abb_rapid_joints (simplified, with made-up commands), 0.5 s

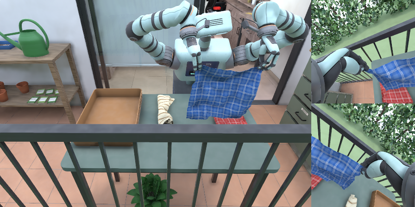R joints 155 65 -92 87 -102 93 -147, 583 -102 1132, 0 21 -98, 100 0 0, 0, tips 12 46 99, 19 43 104, 3 43 103. L joints 150 66 -84 91 130 -114 124, 582 134 1132, 11 -24 -97, -90 -43 0, 0, tips 11 -47 99, 17 -35 101, 3 -44 104. Torso joints 83. Base. Camera 1272 -225 1468, -81 -5 -59, -4 100 -2
T_ROB_R: MoveAbsJ [154.6,65.1,-92.2,87.1,-102.2,93.1,-147.4], v10, fine, tool0;
T_ROB_R: g_MoveTo 0.0;
T_ROB_R: Set_thumb [11.8,45.8,99.4];
T_ROB_R: Set_index [18.8,43.3,104.1];
T_ROB_R: Set_middle [3.4,43.4,102.8];
T_ROB_L: MoveAbsJ [150.1,66.1,-83.5,91.4,130.3,-113.6,124.2], v10, fine, tool0;
T_ROB_L: g_MoveTo 0.0;
T_ROB_L: Set_thumb [10.9,-46.6,99.1];
T_ROB_L: Set_index [17.0,-35.3,101.0];
T_ROB_L: Set_middle [2.9,-44.0,104.2];
Set_torso [83.2];
Set_base [0.0,0.0,0.0];

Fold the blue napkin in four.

T_ROB_R: MoveAbsJ [155.4,65.6,-92.1,88.1,-102.4,93.5,-147.0], v40, fine, tool0;
T_ROB_R: Set_thumb [16.7,62.1,88.8];
T_ROB_R: Set_index [15.9,26.4,94.8];
T_ROB_R: Set_middle [4.1,37.1,99.7];
T_ROB_L: MoveAbsJ [150.9,66.6,-83.6,92.4,130.9,-114.1,125.0], v40, fine, tool0;
T_ROB_L: Set_thumb [16.6,-61.9,89.5];
T_ROB_L: Set_index [16.4,-27.0,95.2];
T_ROB_L: Set_middle [3.9,-36.5,99.6];
Set_base [-22.7,3.1,0.0];
